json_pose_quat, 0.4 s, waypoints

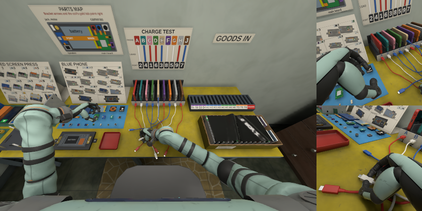R 337 103 801, -27 50 -82, 88 48 0, 2, tips 16 28 90, 15 48 91, 5 37 58. L 378 285 1012, 3 -57 -82, -100 -4 0, 14, tips 14 -21 91, 14 -58 91, 6 -37 62. Base. Head 0 49. Camera 97 1 1442, 62 0 -79, 0 -100 0
{"right": {"position": [0.337, 0.103, 0.801], "rotation": [0.258, -0.489, -0.819, -0.152], "gripper": 0.002, "thumb": [0.016, 0.028, 0.090], "index": [0.015, 0.048, 0.091], "middle": [0.005, 0.037, 0.058]}, "left": {"position": [0.378, 0.285, 1.012], "rotation": [0.207, 0.688, -0.660, 0.218], "gripper": 0.014, "thumb": [0.014, -0.021, 0.091], "index": [0.014, -0.058, 0.091], "middle": [0.006, -0.037, 0.062]}, "base": [0.000, 0.000, 0.000], "head": [-0.003, 0.850]}

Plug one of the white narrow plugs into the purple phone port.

{"right": {"position": [0.340, 0.094, 0.829], "rotation": [0.258, -0.489, -0.819, -0.153], "gripper": 0.000, "thumb": [0.016, 0.037, 0.086], "index": [0.017, 0.040, 0.088], "middle": [0.005, 0.037, 0.055]}, "left": {"position": [0.378, 0.286, 1.012], "gripper": 0.015}}
